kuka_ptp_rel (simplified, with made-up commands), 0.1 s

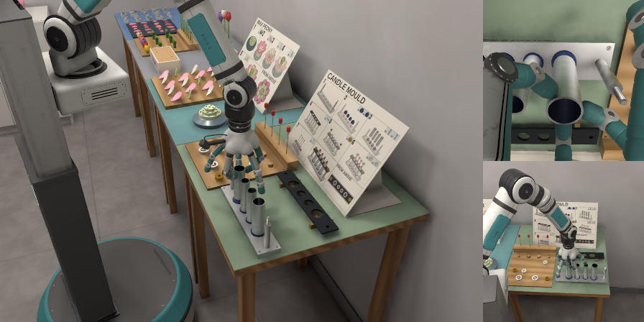R joints 56 41 109 -1 30 -79, 338 -409 102, -1 0 -100, 91 41 -1, 29, tips 0 -22 132, 90 -29 145, 14 19 132, -13 18 132, -89 -29 145. Torso joints 785. Camera -177 -1219 799, 45 69 -56, 84 -54 0

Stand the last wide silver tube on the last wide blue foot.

PTP_REL {A1 0.01, A2 0.20, A3 -0.08, A4 0.00, A5 -0.12, A6 -0.01}
GRIP(14.9)
